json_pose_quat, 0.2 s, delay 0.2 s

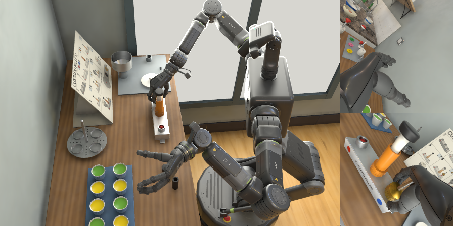R 502 -85 63, 10 9 -99, 73 68 13, 54, tips 15 12 124, 24 81 125, 7 81 126, -10 40 66, -21 39 60. L 475 559 400, 98 19 2, 19 -98 3, 96, tips 15 12 123, 21 -106 124, 4 -106 125, -13 -107 122, -28 -104 102. Base. Camera 342 1149 1302, 6 -68 -73, -99 -10 1
{"right": {"position": [0.502, -0.085, 0.063], "rotation": [0.029, 0.398, 0.915, 0.060], "gripper": 0.054, "thumb": [0.015, 0.012, 0.124], "index": [0.024, 0.081, 0.125], "middle": [0.007, 0.081, 0.126], "ring": [-0.010, 0.040, 0.066], "little": [-0.021, 0.039, 0.060]}, "left": {"position": [0.475, 0.559, 0.400], "rotation": [0.057, -0.696, -0.075, -0.712], "gripper": 0.096, "thumb": [0.015, 0.012, 0.123], "index": [0.021, -0.106, 0.124], "middle": [0.004, -0.106, 0.125], "ring": [-0.013, -0.107, 0.122], "little": [-0.028, -0.104, 0.102]}, "base": [0.000, 0.000, 0.000]}

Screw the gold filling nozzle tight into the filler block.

{"right": {"position": [0.505, -0.085, 0.063], "rotation": [0.018, 0.228, 0.971, 0.065], "ring": [-0.010, 0.041, 0.066]}, "left": {"position": [0.476, 0.559, 0.400], "rotation": [0.057, -0.697, -0.075, -0.711]}}
